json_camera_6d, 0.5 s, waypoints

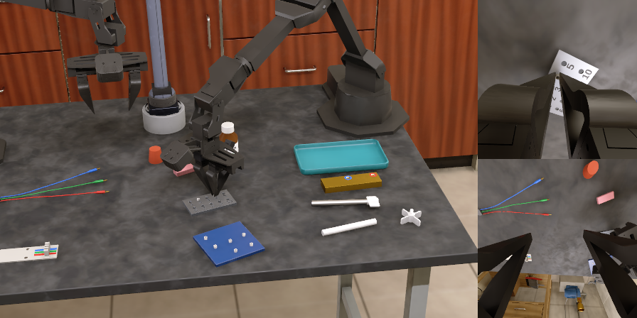R -250 -103 1562, 0 87 50, 98 -11 18, 66. L -51 65 1610, 3 86 51, 70 35 -63, 5. Camera 1690, -3 -86 -51
{"right": {"position": [-0.250, -0.103, 1.562], "rotation": [-0.208, -0.488, 0.848, 0.978, -0.106, 0.179], "gripper": 0.066}, "left": {"position": [-0.051, 0.065, 1.610], "rotation": [0.714, -0.373, 0.592, 0.699, 0.347, -0.625], "gripper": 0.005}}

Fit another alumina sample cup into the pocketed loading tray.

{"right": {"position": [-0.250, -0.103, 1.562], "rotation": [-0.209, -0.487, 0.848, 0.978, -0.107, 0.180], "gripper": 0.066}, "left": {"position": [-0.052, 0.064, 1.609], "rotation": [0.714, -0.372, 0.593, 0.699, 0.347, -0.625], "gripper": 0.020}}
